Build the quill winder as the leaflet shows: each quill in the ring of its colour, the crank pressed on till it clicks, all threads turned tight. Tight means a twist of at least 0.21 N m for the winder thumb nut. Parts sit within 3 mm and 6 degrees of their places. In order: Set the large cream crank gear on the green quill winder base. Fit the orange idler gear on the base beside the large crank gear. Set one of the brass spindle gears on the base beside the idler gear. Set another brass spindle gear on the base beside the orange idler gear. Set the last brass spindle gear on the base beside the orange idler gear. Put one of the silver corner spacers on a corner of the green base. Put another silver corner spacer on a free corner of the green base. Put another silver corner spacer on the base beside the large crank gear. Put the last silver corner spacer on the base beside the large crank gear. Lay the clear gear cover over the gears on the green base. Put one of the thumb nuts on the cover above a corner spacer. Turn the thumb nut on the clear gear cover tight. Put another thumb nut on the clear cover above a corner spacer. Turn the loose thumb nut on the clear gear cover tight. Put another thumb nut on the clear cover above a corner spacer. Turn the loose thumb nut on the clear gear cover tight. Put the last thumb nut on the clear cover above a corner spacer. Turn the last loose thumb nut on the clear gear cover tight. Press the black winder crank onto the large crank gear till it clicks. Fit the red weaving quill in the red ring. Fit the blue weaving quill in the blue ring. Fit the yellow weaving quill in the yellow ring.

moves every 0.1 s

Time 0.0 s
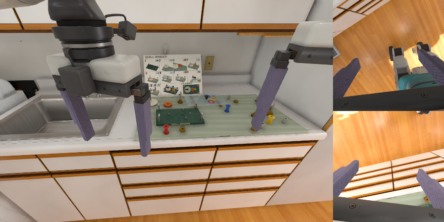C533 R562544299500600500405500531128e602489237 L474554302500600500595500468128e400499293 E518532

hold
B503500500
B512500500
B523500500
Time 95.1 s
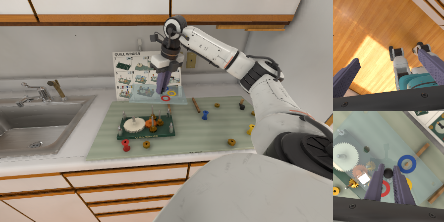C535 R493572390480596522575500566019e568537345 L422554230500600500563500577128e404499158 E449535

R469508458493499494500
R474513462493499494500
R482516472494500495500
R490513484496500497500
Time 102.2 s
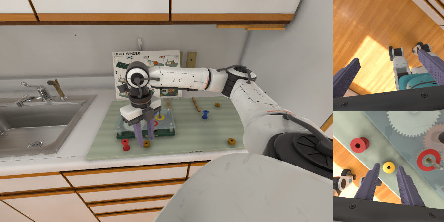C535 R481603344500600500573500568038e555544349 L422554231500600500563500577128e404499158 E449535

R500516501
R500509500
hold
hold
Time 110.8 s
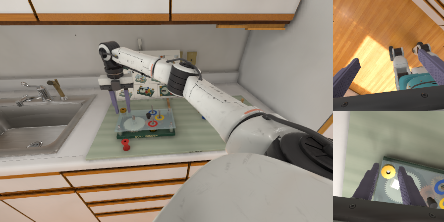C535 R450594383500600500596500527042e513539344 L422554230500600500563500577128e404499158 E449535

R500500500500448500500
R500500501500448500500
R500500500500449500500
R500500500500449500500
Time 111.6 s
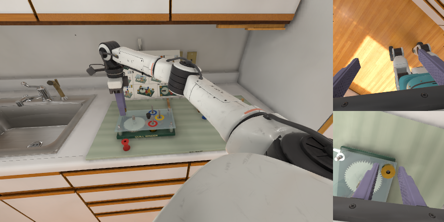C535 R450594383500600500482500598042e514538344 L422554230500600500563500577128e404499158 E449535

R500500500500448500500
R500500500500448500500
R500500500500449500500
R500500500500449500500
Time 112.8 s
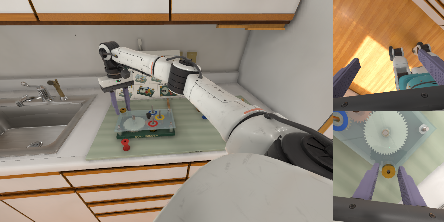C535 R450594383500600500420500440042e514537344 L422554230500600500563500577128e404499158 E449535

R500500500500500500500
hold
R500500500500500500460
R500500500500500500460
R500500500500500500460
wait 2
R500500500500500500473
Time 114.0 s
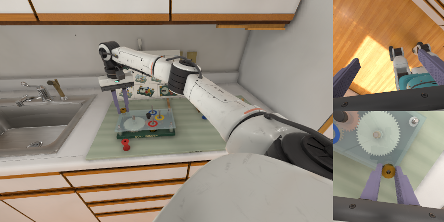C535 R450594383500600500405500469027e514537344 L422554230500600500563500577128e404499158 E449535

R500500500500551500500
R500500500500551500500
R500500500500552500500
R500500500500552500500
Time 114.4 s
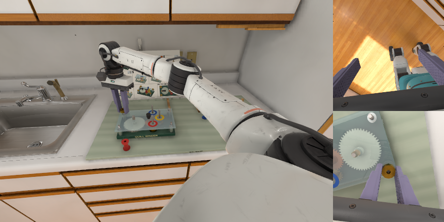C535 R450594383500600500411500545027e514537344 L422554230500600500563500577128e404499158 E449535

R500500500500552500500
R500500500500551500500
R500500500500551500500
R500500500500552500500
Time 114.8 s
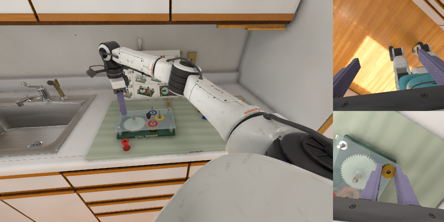C535 R450594383500600500459500591027e514538344 L422554230500600500563500577128e404499158 E449535

R499500500500552500500
R499500500500552500500
R499500500500552500500
R500500500500551500500
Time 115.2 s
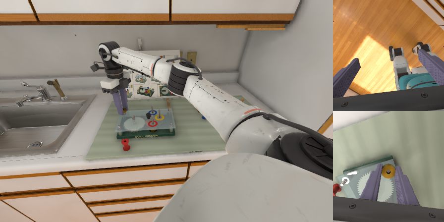C535 R450594383500600500545500589027e513538344 L422554230500600500563500577128e404499158 E449535

R500500500500551500500
R500500501500552500500
R500500501500552500500
R500500501500552500500
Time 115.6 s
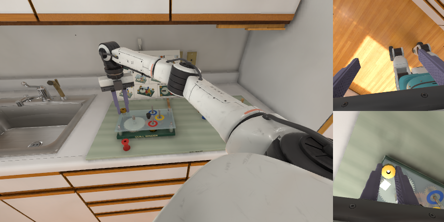C535 R450594383500600500595500531027e513539344 L422554231500600500563500577128e404499158 E449535

R500500501500552500500
R500500501500552500500
R500500501500551500500
R500500501500551500500
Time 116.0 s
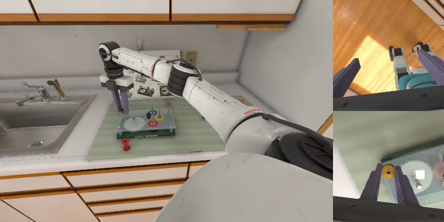C535 R450594383500600500589500455027e513539344 L422554231500600500563500577128e404499158 E449535

R500500501500552500500
R500500501500552500500
R500500501500552500500
R500500500500552500500
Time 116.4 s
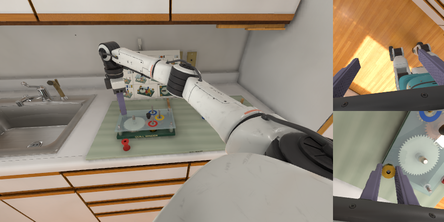C535 R450594383500600500531500405027e513540344 L422554231500600500563500577128e404499158 E449535

R500500500500548500500
R500500500500530500500
hold
hold
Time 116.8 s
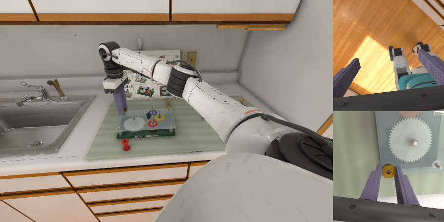C535 R450594383500600500486500401027e513540344 L422554230500600500563500577128e404499158 E449535

R500500500500500500500
R500500500500500500515
hold
hold
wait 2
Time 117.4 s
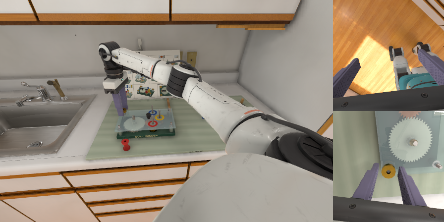C535 R450594383500600500485500401042e513540344 L422554230500600500563500577128e404499158 E449535

hold
R500500500500496500500
R500500500500478500500
R500500500500459500500
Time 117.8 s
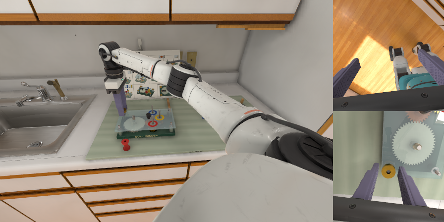C535 R450594383500600500509500400042e513540344 L422554230500600500563500577128e404499158 E449535

R500500500500451500500
R500500500500449500500
R500500500500448500500
R501500501500448500500
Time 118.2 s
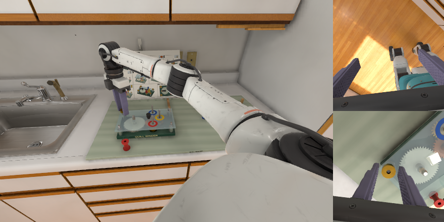C535 R450594383500600500576500435042e513539344 L422554230500600500563500577128e404499158 E449535

R500500501500448500500
R500500500500449500500
R499500499500449500500
R500500500500448501500
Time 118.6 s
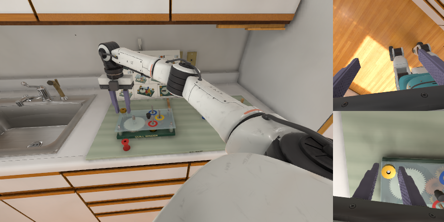C535 R450594383500600500600500508042e513539344 L422554230500600500563500577128e404499158 E449535

R500500500500448501500
R500500501500449500500
R500499500500449500500
R500499500500448500500
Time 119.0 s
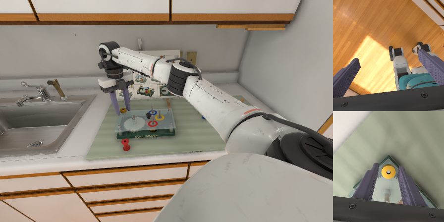C535 R450594383500600500565500576042e513538344 L422554230500600500563500577128e404499158 E449535

R500500500500448500500
R500500500500449500500
R500500500500449500500
R500500500500448500500
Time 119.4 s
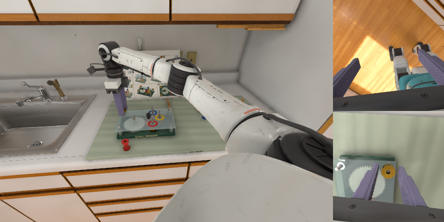C535 R450594383500600500492500600042e513538344 L422554230500600500563500577128e404499158 E449535

R500501500500448500500
R500500500500449500500
R500500500500449500500
R500500500500448500500
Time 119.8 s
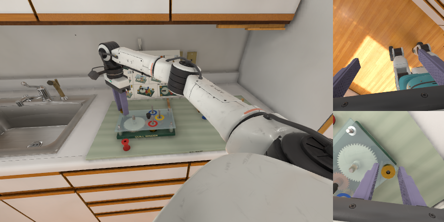C535 R450594383500600500424500565042e514538344 L422554230500600500563500577128e404499158 E449535

R500500500500448500500
R500500500500449500500
R501500500500449500500
R501500500500448500500
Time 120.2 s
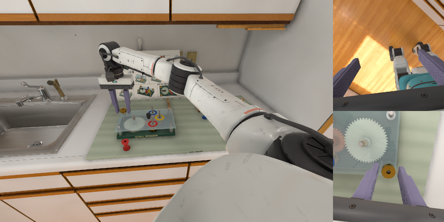C535 R450594383500600500400500492042e514537345 L422554230500600500563500577128e404499158 E449535

R500500500500448500500
R499500500500452499500
R499500500500470499500
hold
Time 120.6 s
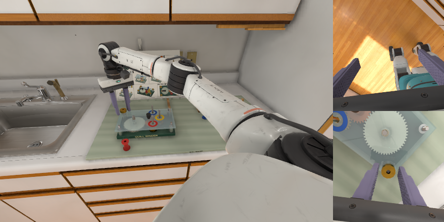C535 R450594383500600500419500441042e513537344 L422554230500600500563500577128e404499158 E449535

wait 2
R500500500500500500460
R500500500500500500460
R500500500500500500460
hold
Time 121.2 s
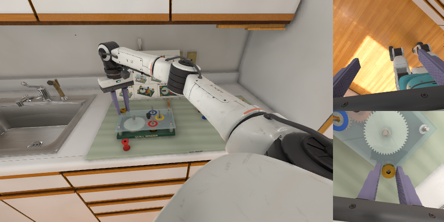C535 R450594383500600500420500440027e513537344 L422554230500600500563500577128e404499158 E449535

R500500500500500500467
hold
R500500500500512500500
R500500500500533500500
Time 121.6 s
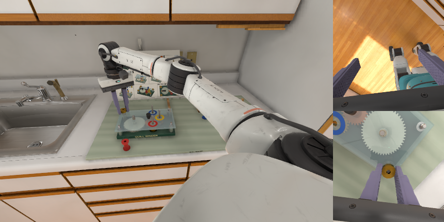C535 R450594383500600500416500446027e513537344 L422554230500600500563500577128e404499158 E449535

R500500500500547500500
R500500500500551500500
R500500500500551500500
R500500500500551500500
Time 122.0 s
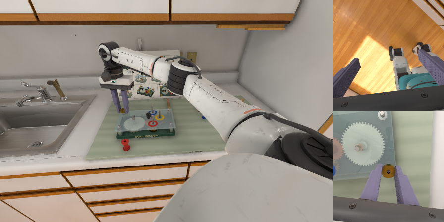C535 R450594383500600500404500527027e513537344 L422554230500600500563500577128e404499158 E449535

R500500500500552500500
R500500500500552500500
R500500500500551500500
R500500500500551500500
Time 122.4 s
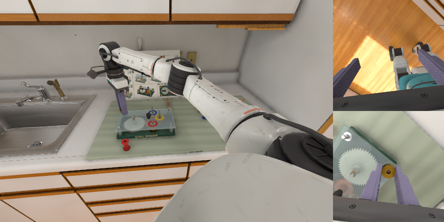C535 R450594383500600500450500587027e513538344 L422554230500600500563500577128e404499158 E449535

R499500500500552500500
R499500500500552500500
R499500500500552500500
R499500500500552500500
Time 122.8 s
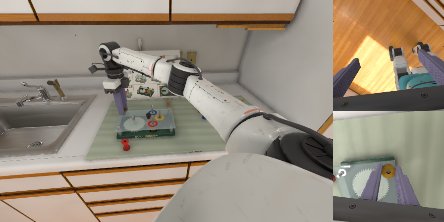C535 R450594383500600500527500596027e514538344 L422554230500600500563500577128e404499158 E449535

R499500500500551500500
R499500500500551500500
R499500501500552500500
R500500501500552500500
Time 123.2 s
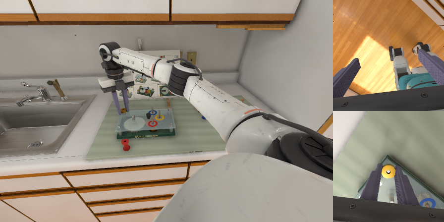C535 R450594383500600500582501558027e514539345 L422554231500600500563500577128e404499158 E449535

R500500501500552500500
R500500501500552499500
R500500501500552499500
R500500501500551500500
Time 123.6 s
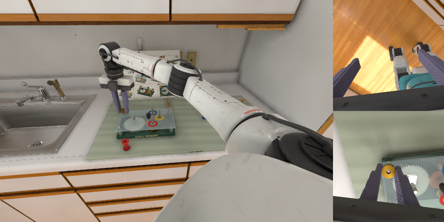C535 R450594383500600500598500483027e514539345 L422554231500600500563500577128e404499158 E449535

R500500501500551500500
R500500501500552500500
R500500501500552500500
R500500501500552500500
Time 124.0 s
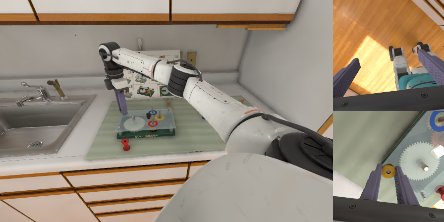C535 R450595383500600500558500418027e514540345 L422554231500600500563500577128e404499158 E449535

R500500501500552500500
R500500500500552500500
R501500500500540500500
R501500500500519500500
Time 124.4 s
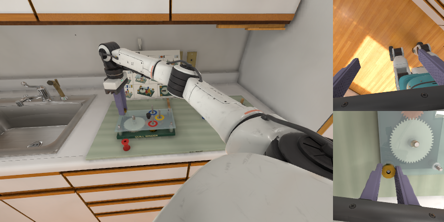C535 R450595383500600500487500401027e514540344 L422554230500600500563500577128e404499158 E449535

hold
hold
R500500500500500500515
hold
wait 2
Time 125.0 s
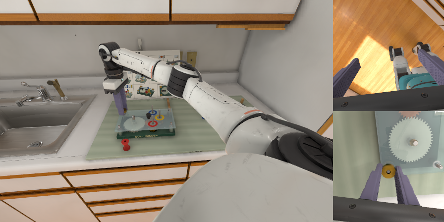C535 R450595383500600501485500401027e513540344 L422554230500600500563500577128e404499158 E449535

hold
hold
R500500500500496500500
R500500500500477500500
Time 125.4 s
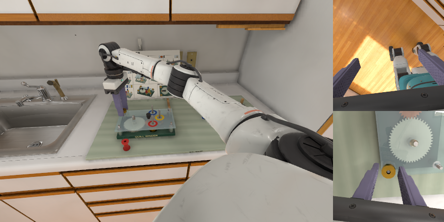C535 R450595383500600500488500401042e513540344 L422554230500600500563500577128e404499158 E449535

R500500500500457500500
R500500500500448500500
R500500500500446500500
R500500500500445500500
